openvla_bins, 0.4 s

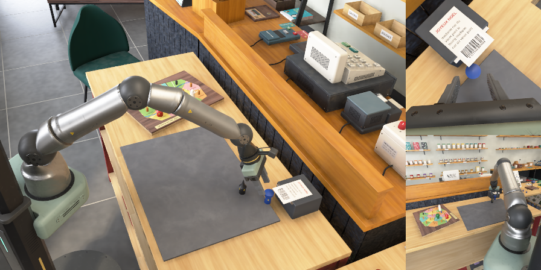R 211 176 1417, 40 79 47, -35 60 -72, 52. Base. Camera 1134, 1 -76 -65

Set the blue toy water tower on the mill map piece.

142 149 138 128 128 128 121 128 128 128
